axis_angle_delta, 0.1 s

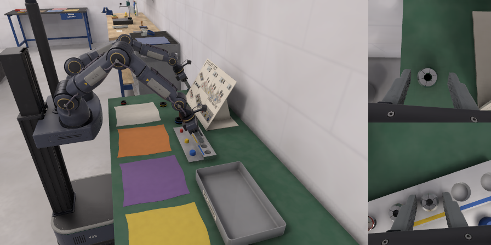R 636 -411 900, 44 -12 -89, -27 -96 0, 38. L 768 206 911, 48 -4 -88, -9 -100 0, 54. Base. Camera 264 -1370 1596, 25 82 -51, 96 -29 0

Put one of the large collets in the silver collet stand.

left position: 0.4 0.1 -1.4; rotation: -0.16 -0.87 0.46 0.2; gripper: 5.5
base: 0.0 0.0 0.0
